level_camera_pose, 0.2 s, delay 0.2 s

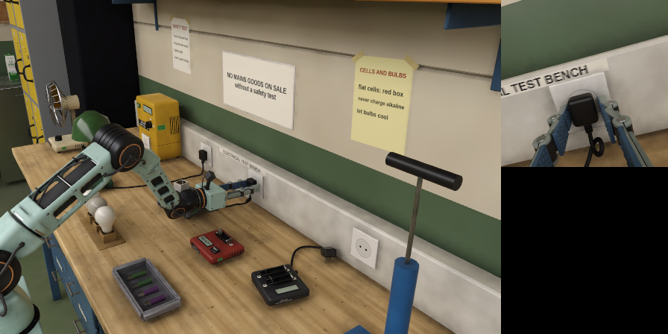R -3 614 1348, 82 4 57, 57 0 -82, 42. Camera 697, 0 37 93, 100 0 0
R499653587582504557557500418042

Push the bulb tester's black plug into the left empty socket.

R498652586581523554556500417046
